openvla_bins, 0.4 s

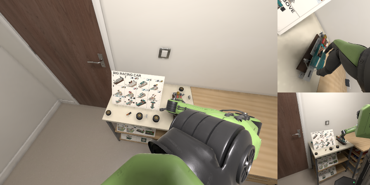R 307 125 777, 49 64 59, 27 -76 59, 48, tips 15 4 124, 15 89 126, 6 45 63, -10 43 56. Base. Head -38 52. Camera 802, 0 -61 -79

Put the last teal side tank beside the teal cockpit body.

129 97 154 129 117 111 86 128 128 128 128 128 128 128 128 128 128 128 128 128 128 128 128 128
